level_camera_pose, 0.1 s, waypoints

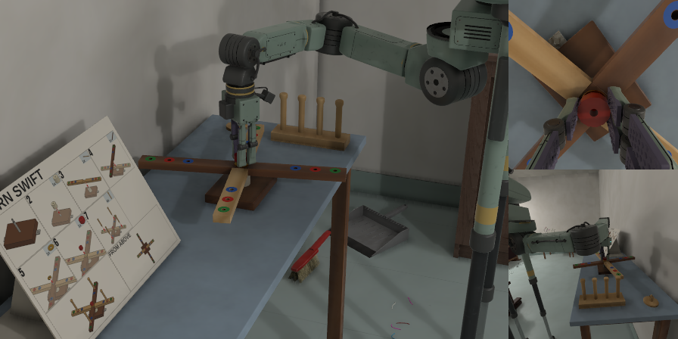R -34 802 1719, 0 100 0, 52 0 -85, 31. Base. Camera 898, 0 44 90, 100 1 0
R491701680500600500552500415031 B500500500

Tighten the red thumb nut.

R491700680500600500493500400001
